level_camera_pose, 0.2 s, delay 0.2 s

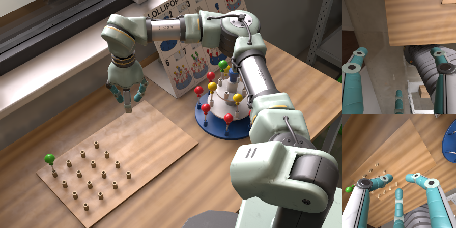R -121 935 891, 1 100 0, 90 0 -44, 34, tips 0 -25 147, 22 13 146, -22 13 146. L -259 784 261, 0 100 0, 31 0 95, 142, tips 0 82 147, 71 -41 147, -71 -41 147. Base. Camera 1887, 0 74 67, 100 0 0
R470734473501600500590500456034t500500500i500500500m500500500 L435696315500600500531500595142t500500500i500500500m500500500 B500500500

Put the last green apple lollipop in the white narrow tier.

R444740459500600500590500456034t500499501
